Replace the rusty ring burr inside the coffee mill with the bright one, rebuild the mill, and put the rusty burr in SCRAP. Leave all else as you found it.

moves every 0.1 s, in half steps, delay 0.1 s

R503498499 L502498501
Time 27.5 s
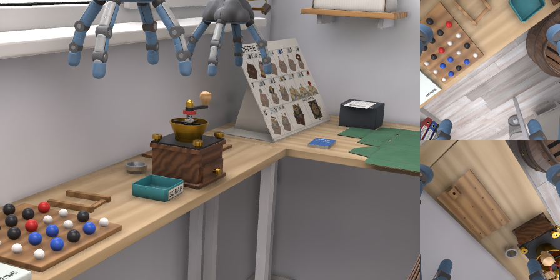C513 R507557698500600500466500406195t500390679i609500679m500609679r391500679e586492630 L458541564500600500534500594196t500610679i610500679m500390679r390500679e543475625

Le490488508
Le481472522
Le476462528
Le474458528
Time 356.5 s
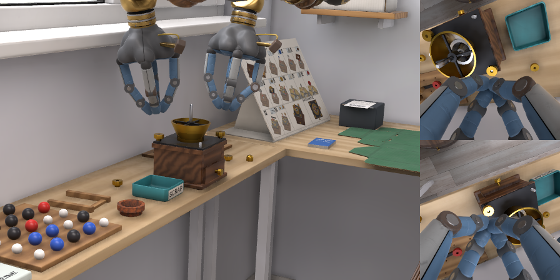C513 R506572645483597485401483501009t500485678i508500676m500513679r490499679e581501739 L467572629516597515501515401000t500509679i512499681m498492678r486502681e505497526

Re459450527
Re458450525
Re458448520
Re458446518 Lm502503498r509498496
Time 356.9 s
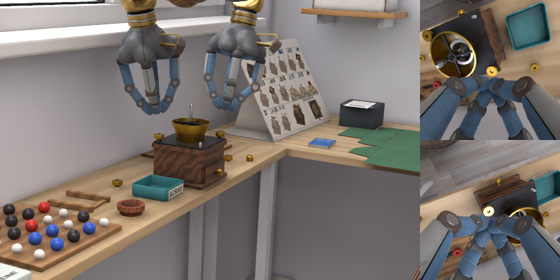C513 R506572645483597485401484502009t500485678i508500676m500513679r490499679e571490745 L467572629516597515501515401000t500509679i512499681m498492678r486502681e505497526

Re458444516 Lt500496498r508498496
Re457444511
Re456444508
Re458446505 Li493502496
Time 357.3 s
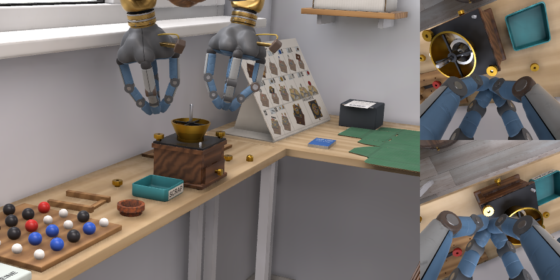C513 R506572645483597485401484502009t500485678i508500676m500513679r490499679e562478747 L467572629516597515501515401000t500509679i512499681m498492678r486502681e505497526

Re472462503 Lt500497497
hold
hold
Lm501503498
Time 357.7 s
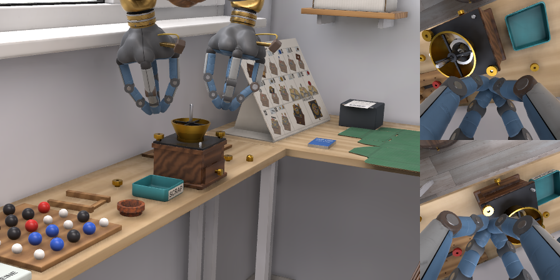C513 R506572645484597484401484501009t500485678i508500676m500513679r490499679e558473747 L467572629516597515501515401000t500509678i512499680m498492678r486502681e505497526

Li494503496
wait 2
R501504498507460508500t500502499i500501500m500496497r504501498e469466495 L504504502492460494500
R501510498517418517500t500501499i504500501m500499498r500501499 L504510502483418485500
R497516497522406519500t500499500i508500502m500503500r495501500e432428475 L505518504479406484500t500501500i501502500m501496501r500499499
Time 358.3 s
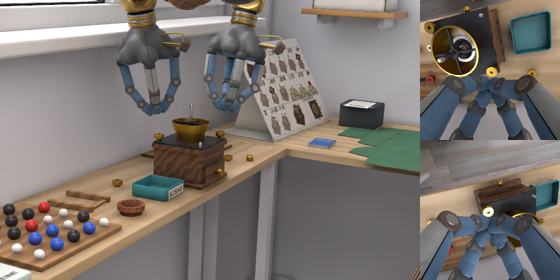C513 R506574645482597485411477461010t500485678i509500677m500514679r490499679e552466746 L467573629518597514541506409000t500509678i513499680m498492678r486502681e507500528

R496522494524406520500i509500502m500503500r493501500e429432463 L506524505477406483500i499502500m501498501r502499499
R496526494524406520500t500504501i499500502m499497501r504501501e430436452 L506528505475404482500
R495528496527404519500i498500501m500496500r504500500e429436443 L506528507473402483500i498502499m501499500r504499499
R495524496529402518500t500505500m500495500r505500500e430438432 L506526507472402485500i497502499m501500500
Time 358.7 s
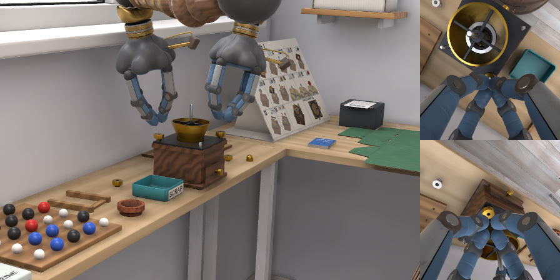C513 R505579644477597489457479412008t500487679i513500679m499514680r488500680e537452736 L468579630522597510587485453002t500511678i513500680m499489679r486501681e512507537

R500518496528404515500t500506499i494500499m500494499r506500498e434436428 L506520505473402487500m501501500
R501512498527406513500t500507499m499494499r506500499e439430423 L505510503474404490500t500503500i499502499m501497500r502500498
R501504498526406510500i494500499m499493499e443424418 L504504500475404493500t500501498i497502496m501501497r505500495
R503498499526406510500t500505497i494499497m500493496r507500496 L503500499475404493500
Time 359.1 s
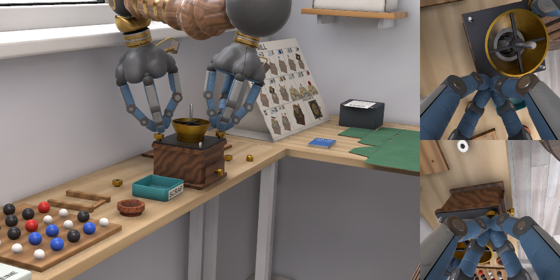C513 R504583643474596490531499405004t500489681i512501680m500513681r489501681e524437719 L469582631525597508592474529005t500513678i513501680m500488678r487501680e517513544

R502498501526410510500t500507496i491499496m500490495r510500495e470452442 L502498501477408494500i497501497m500502498r505500497e518514524
R502498501525414507500e488480474 L504498502477412494500
R504510502518438504500e502514501 L504508502482436496500
R504526502507472503500i492500496e511540518 L504526502
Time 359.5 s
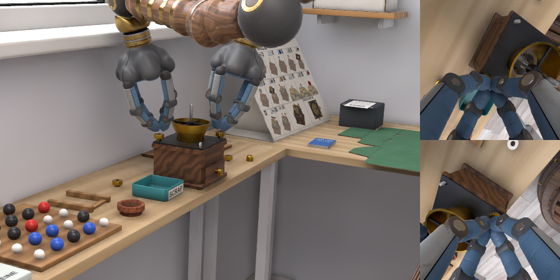C513 R504583643474596491580516441003t500489680i511500680m500512681r490501681e520432712 L469583631525596508555479581005t500513677i513502678m500489677r488501679e522517548

R504524502494520499500r509500495e526560543 L502524501505522504500m499502500
R501522503481568493500t500507496i494501496m501493496 L504516500517566506500m500502500
R499522502474594490500t500507496m502494497r509501495 L504516502523592506500r504500498
R499522502474600490500t500507496i495503497r509501495 L504514502523600506500e468480483
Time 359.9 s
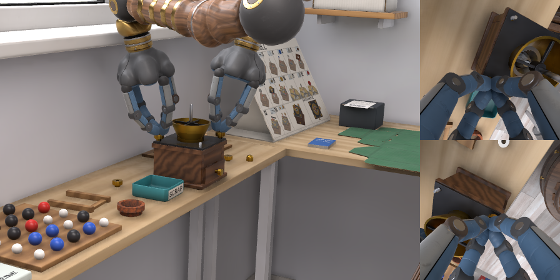C513 R504584643474596491551505414003t500488681i509498679m498510679r489499681e529445726 L468585631524597509582475551003t500513677i511503676m499491676r488502679e520514546

R500520500473600492500i496503498r509501495 L505514503523600506500t500499499e466476482
R501518498473600492500t500507496m503495497 L505512503525600507500i500499501e470476484
R502518496473600492500t500506496i497504498r508500495 L508512502526600505500t500500499e473476487
R502518496471600491500t500510494i492503496m502489494r513500492 L508512502524600505500i501499500e472474489
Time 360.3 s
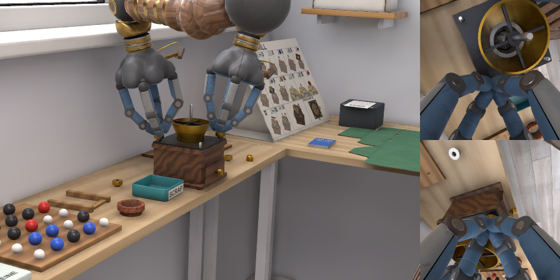C513 R504584644474596492469484406004t500488680i508499677m499511680r489499681e545467738 L468585631524597508592480467002t500514677i511502677m498493675r488504679e513509541

R503516495470598493500t500515492i485503492m502482489r520500488 L507512503525600507500e473474492
R501516494472596494500t500517491i483502490m501479487r523500486 L507510503525598507500m502497502r504498498e475476493
R499516493472596494500 L507510503524596505500e476476495
R497516492472596494500i483501490m501478487 L507510503524596505500e476476495
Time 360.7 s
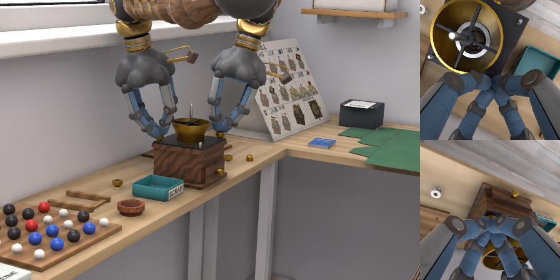C513 R505584644475596491415473455002t500490679i508500677m499511680r490500680e564488741 L468585631524597508546496411003t500515677i512501677m499493674r487505679e507503538

R494516493472596494500i482500490r524500488e587596470 L508510502526596505500e478476496
R494516493472596494500e587590461 L508510502526596505500i499501500e480478495
R494516493474596495500t500516492m500477487e587590450 L510510502525596507500e481478498
R495518491472594494500i481500489e586588438 L510510502523596506500e480478500
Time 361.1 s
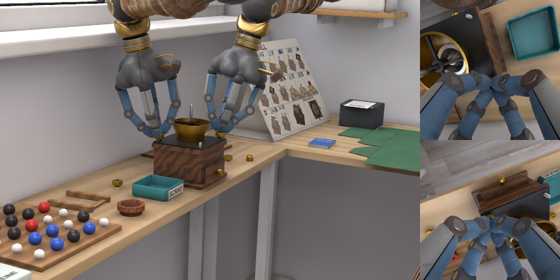C513 R505584645474596492405476519003t500489680i509500679m501512681r492501681e583507734 L468585631523597508484512402003t500515677i513502678m499493675r487505679e502497536

R495518491472594494500e583580430 L511508501523596506500e482480501
R495518491472596494500r523499486e581574421 L509510500524596505500t500496499i495500498m501501500r507496497e482480501
R495520491472596494500e575568414 L509510500524596505500t500495499i493500497m501504498r509495496e484480501
R493520490472596494500t500517490e571560409 L507510499523596506500t500495499i492500497r510495496e484480501
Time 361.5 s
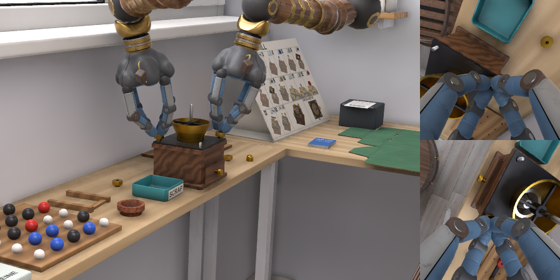C513 R505584645475596491441492580003t500489681i509500679m501512681r492501681e600522719 L468585631524597508423524440004t500514677i513501678m499491676r487506679e497492536

R493516490472596494500 L507508499523596506500t500495499e484480501
R491512491474588495500i480499488 L509504500524590505500t500495498i492500497e487482500
R490500493484556497500 L508492502514556502500t500494498i491500496m501505498r512496494
R491486496497516503500 L507478499504512500500t500493497i489499495m501506497r513497493
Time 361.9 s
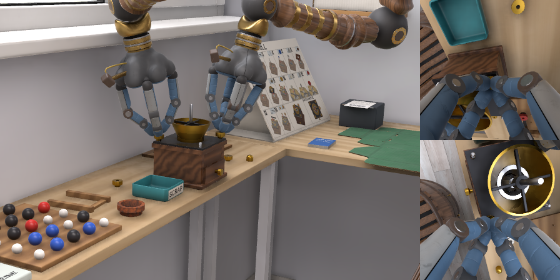C513 R505583643476597491495508600003t500490680i508501679m499512681r490501682e611531703 L469584631524597508403524498002t500513678i512501678m499491676r488503679e494487535

R496480500508468506500t500514492i484499490m501479488r522499488 L503474497495466497500t500492497i488499494m501508497r514498493
R499480502515430507500r522499487 L502478496485430495500t500493497i488500494m501509496r515498493
R504478506516414508500t500515492i483499490m500478487r521499486 L502480496483414494500t500493497i487500493m501510495r516498492
R507474508515412505500t500514492i483499490m500479487r520499486e440448591 L500476496484412497500t500491496i485500492m501511494r518498490e517516483
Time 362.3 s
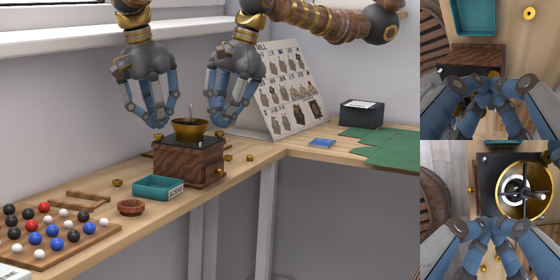C513 R505579644477597489445496584003t500490681i509501679m500512681r491501682e603525714 L468579630522597511419524446000t500511678i511500679m499491677r489502680e497490531

R507470508514410504500t500507496i493500496m499489494r509500493e430440589 L498472495486410498500t500491495i484500491m501512493r519498489e518516480
R506468507512408503500t500506496i495500497m499491495r507500495e429432582 L499470493486408496500t500490494i483500490m501514492r520498488e524522482
R506472507513406506500t500506496i495501497r508501495e430426575 L499474493488406492500t500489494i482500489m501515491r521499487e527526490
R504480506514404509500t500506496i495501497m499491495r508501495e430422569 L500482496487404490500t500495497i490501494m502507496r512499493e527528499
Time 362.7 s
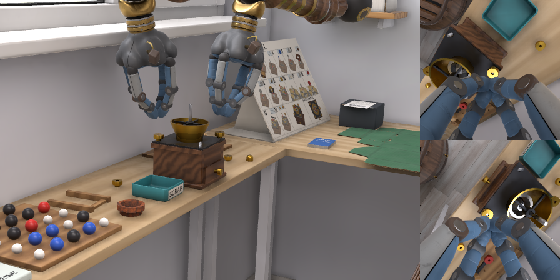C513 R506573645482597485404486526004t500489680i509501679m500513681r490501681e588510733 L467573629517597515477519405000t500510678i510500679m499491677r489501680e503495527

R505488504510426507500i495501497 L501490498488426492500t500499499i496501497m502501499r507498496
R504494502504466502500t500505497 L500496500495466497500
R502498501500492500500r508500496 L502498501498492499500t500499499i495501497r507498496
Ri496501497
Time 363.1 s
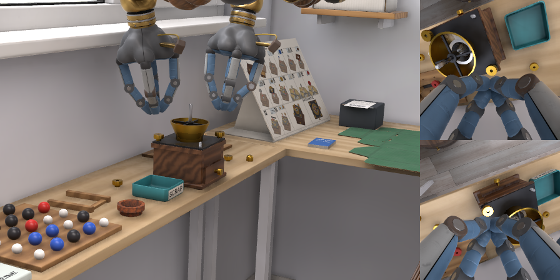C513 R506572645484597484401484501005t500489680i509501679m500513681r490501681e582502739 L467572629516598515502515401002t500512678i512500679m499490678r488501680e506498527

R502498501m498491495 Lr507498496
R503502499503478503500 L502502501497478497500
R501508498512440512500i496502498 L504508502489438490500
R498514499518414517500m499492495e436430530 L505514503481414484500e520530529
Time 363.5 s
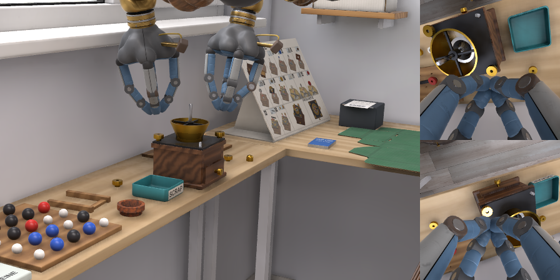C513 R506573645482597485407478470004t500489680i510501679m499513681r489501681e578498741 L467573629517597515533508406003t500512678i512500679m500489678r488501680e508501528

R497520497522406519500r507499495e427422524 L506520505478406481500e516528536
R497526497524404520500t500504497e426426512 L506526507477404483500e518528542
R497528497526404521500e427428501 L506530505474406484500e517528543
R498526495527406519500r507499496e425428492 L506528505474406484500e517526543
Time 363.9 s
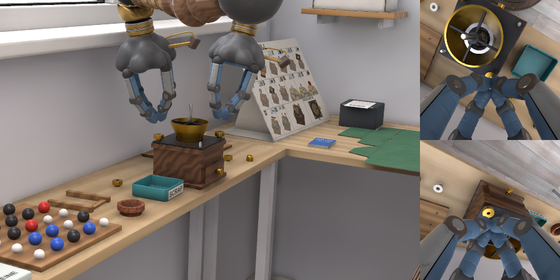C513 R504579644477597489457479412005t500489679i510502679m499513681r489501680e561481744 L468579630522597511587485453003t500512678i512500679m500489678r488501680e512507536

R498522495526406516500i496501498m499492496e422426482 L506522505474404486500e517524539
R497516497526406514500e421420476 L505516503473404487500e519522535
R500508500527406513500e422414468 L504508502474404490500e520520529
R503502499526406510500e423408462 L504504502475404493500e521518525
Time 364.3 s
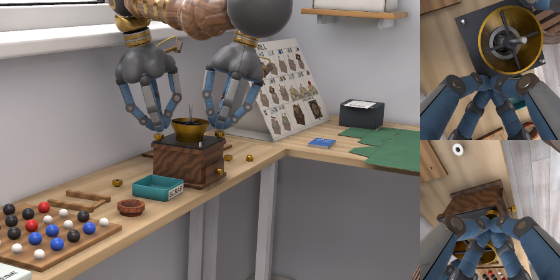C513 R504583644473596490530499404005t500489679i510501679m499513681r489501680e544464739 L469582631525596509592474528003t500512678i512500679m500489678r488501680e517513544

R503498499525404507500i497501498 L504500500475404493500i495501497
R503498499527404508500m499493496 L503498499477404494500
R503502499523418508500 L503504499478416494500e517514521
R502514501512454503500i497500498e482488476 L503518499487454499500
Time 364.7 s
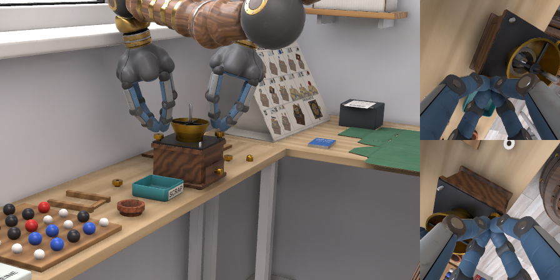C513 R503583644473596490581517444005t500489679i510501678m499513680r489501680e529446727 L469583631525596509553479582003t500512678i512500679m500489678r488501680e523518548

R501522503501500498500e520542514 L503526499499500502500
R503518503486550496500r506499496e548574540 L504518502511548505500r506498496
R501516503477584492500t500504497m500496498e566594548 L505518503519584507500t500498498m502501499
R499514502474596490500e577604547 L505516503523596506500t500499498i497500499r506498496
